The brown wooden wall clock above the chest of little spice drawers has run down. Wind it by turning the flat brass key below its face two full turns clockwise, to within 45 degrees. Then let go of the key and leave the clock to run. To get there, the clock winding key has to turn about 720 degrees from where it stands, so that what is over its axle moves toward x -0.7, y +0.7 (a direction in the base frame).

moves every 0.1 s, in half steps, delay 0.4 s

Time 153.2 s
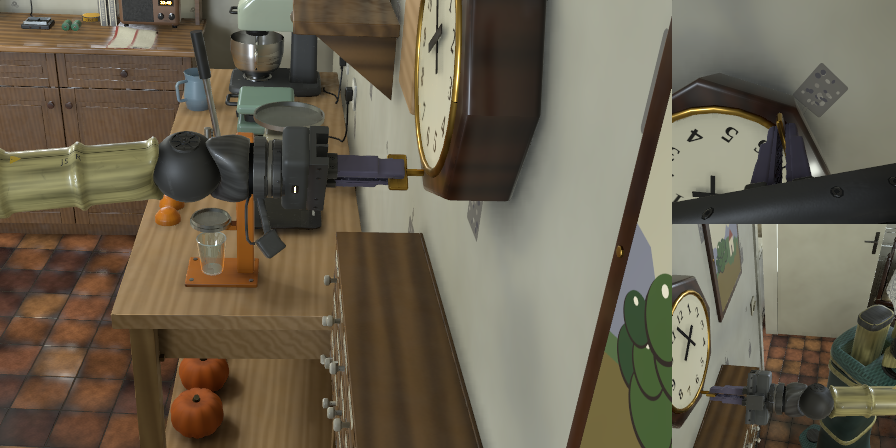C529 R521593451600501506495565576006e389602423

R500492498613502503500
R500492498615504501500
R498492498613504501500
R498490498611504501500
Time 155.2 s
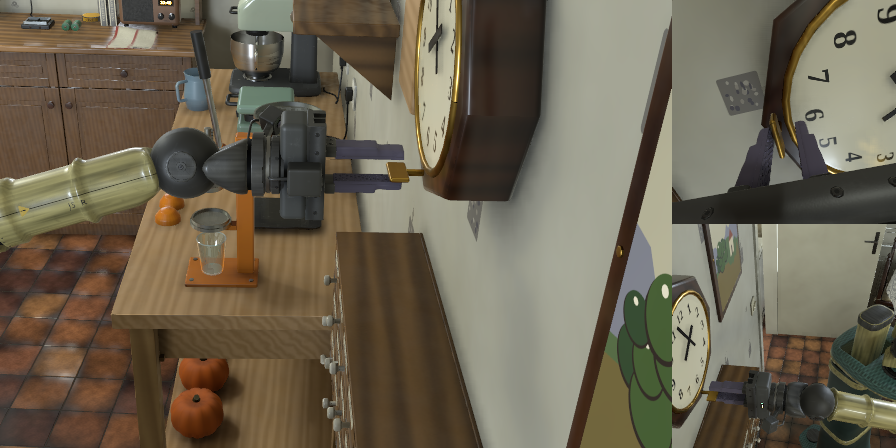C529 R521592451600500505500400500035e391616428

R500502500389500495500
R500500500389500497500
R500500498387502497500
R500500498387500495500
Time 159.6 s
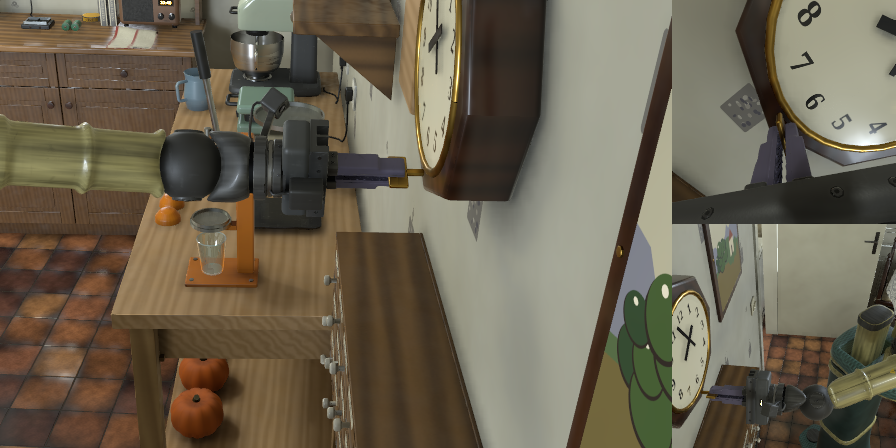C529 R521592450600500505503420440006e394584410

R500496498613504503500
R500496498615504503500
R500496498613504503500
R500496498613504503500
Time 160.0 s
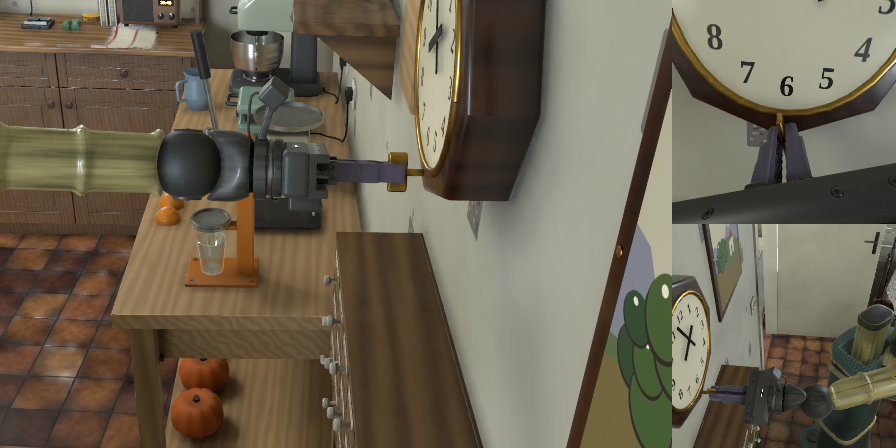C529 R521593451600501506506491401006e392588414

R500496498613506503500
R500496498615506503500
R500496498615504505500
R500494498613502505500
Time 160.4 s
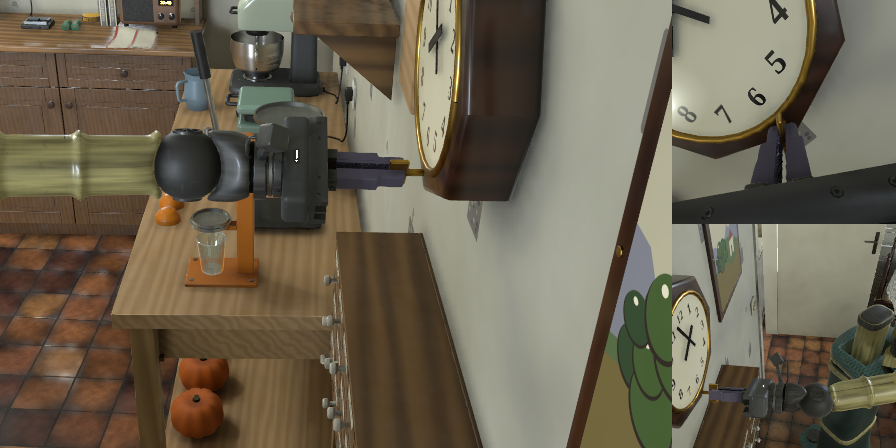C529 R521593451600501507504568427006e390594418

R500494498613502505500
R500494498613502505500
R500494498613502505500
R498494498613502505500
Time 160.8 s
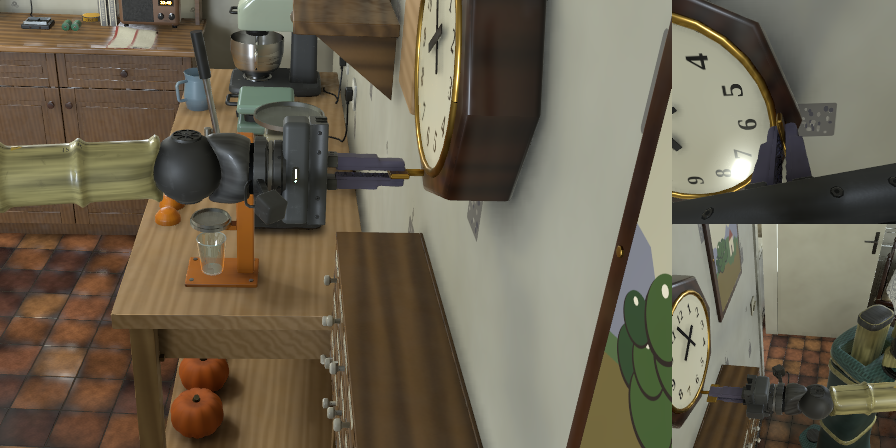C529 R521593451600500506500600502006e389599421

R498494498613502503500
R498492498613502503500
R498492498613502503500
R498492498613502503500
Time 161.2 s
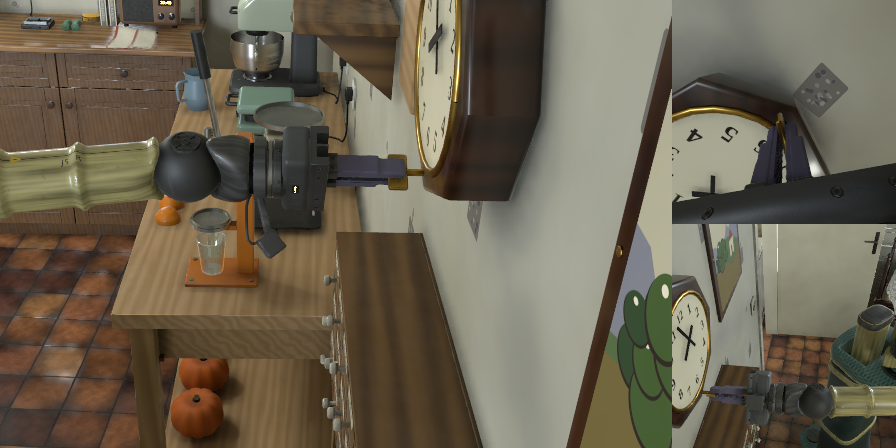C529 R521593451600500506495565576006e389602423

R498492498611502503500
R498492498613504503500
R498492498613504501500
R498492498613504501500
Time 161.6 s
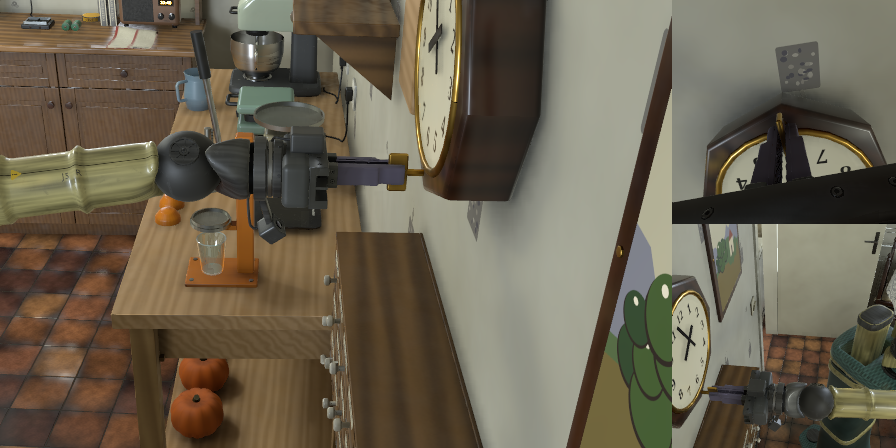C529 R522593451600501506494487599006e389606424

R498490498613502503500
R498490498605502502500
R498490498567502500500
hold
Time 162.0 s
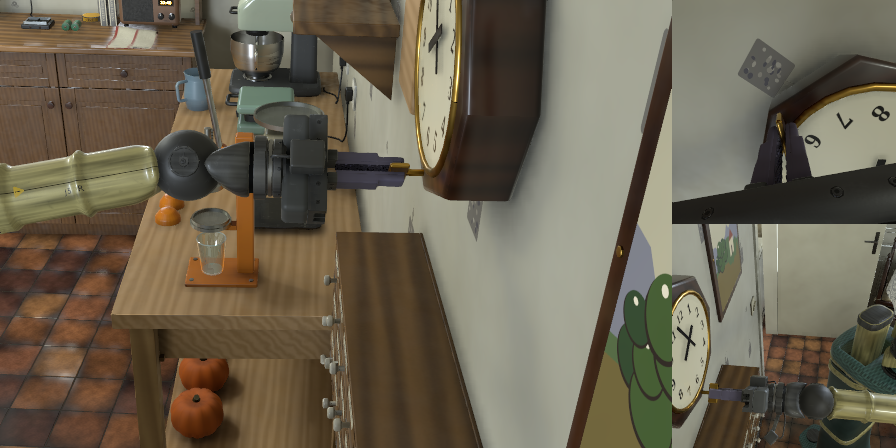C529 R522593451600501506497418557006e389612427

hold
hold
R498490498498502498519
hold
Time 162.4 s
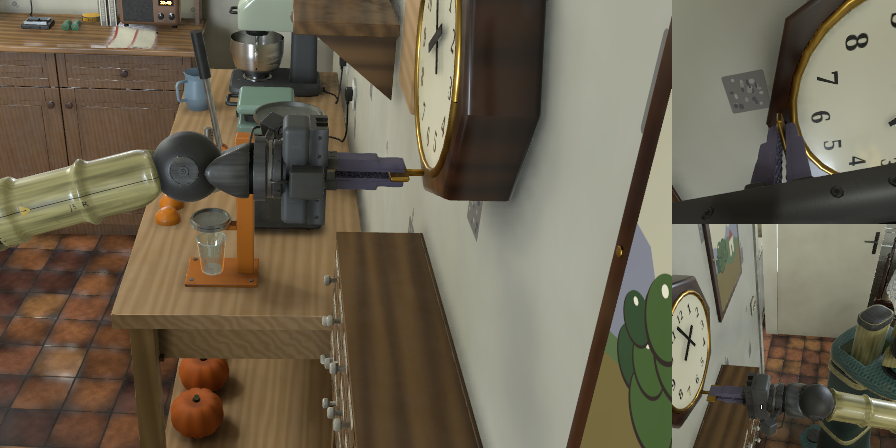C529 R522594451600501506501400500006e390616428

hold
hold
R486506498500502500540
R458504498500502500540
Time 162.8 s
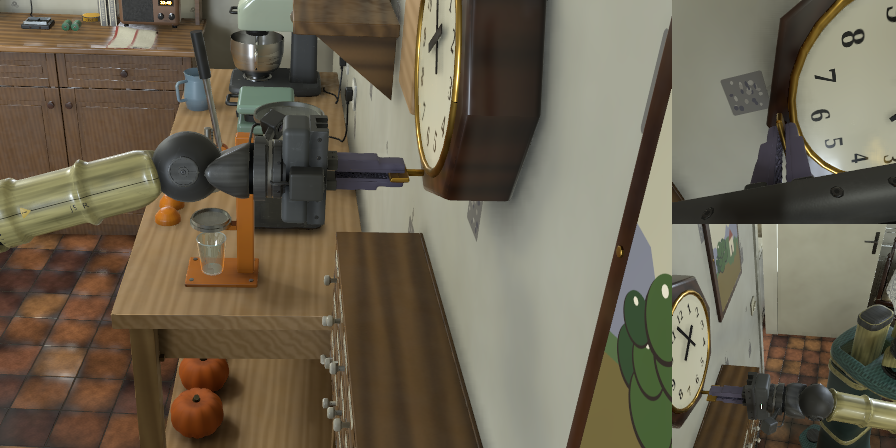C529 R521592451600500506500400499016e390616428

R428500497500500500540
R406498494500500500540
R410498490500500500537
R431500489
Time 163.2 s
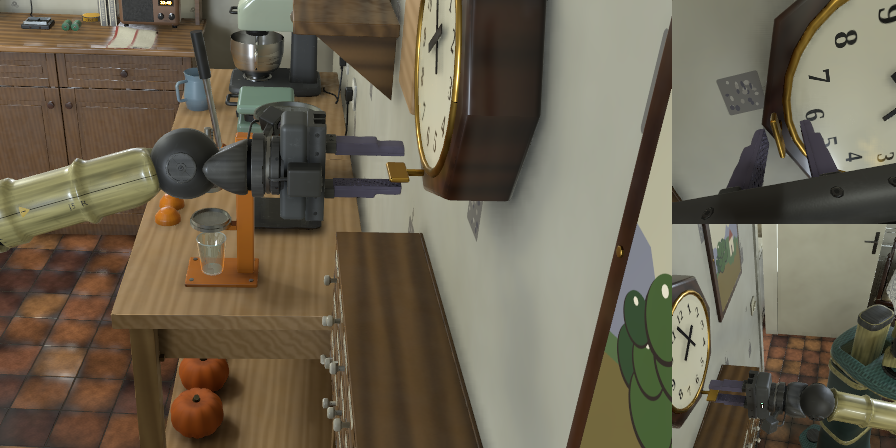C529 R519593450600500504500400499057e386617429

R458500494
R486502496
R500500498
R500500500
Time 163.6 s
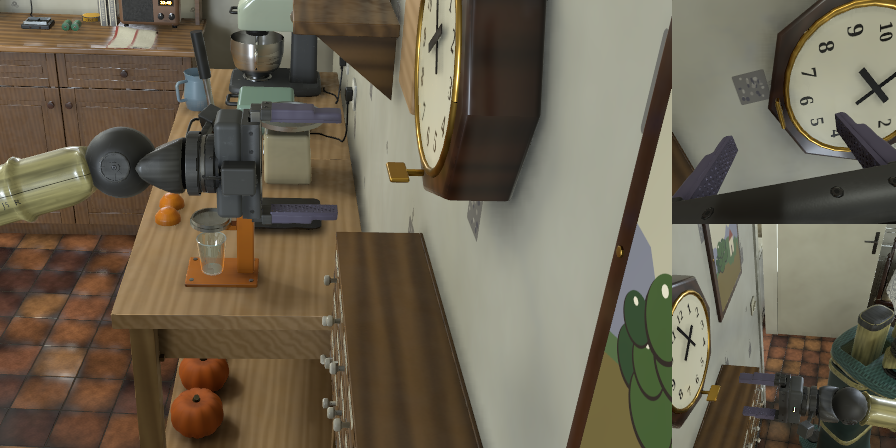C529 R500592450600499506499400499110e368617427

R495498503
R495498503
hold
hold
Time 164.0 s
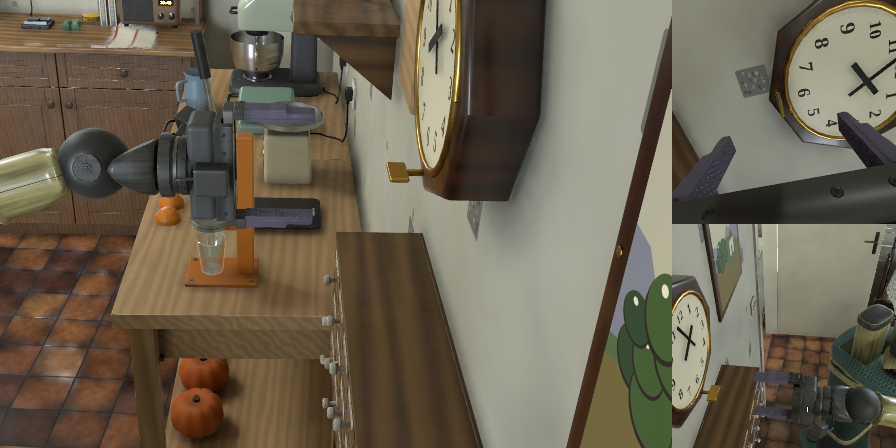C529 R497592449600500504500400500110e366618427

R500500500
hold
hold
hold
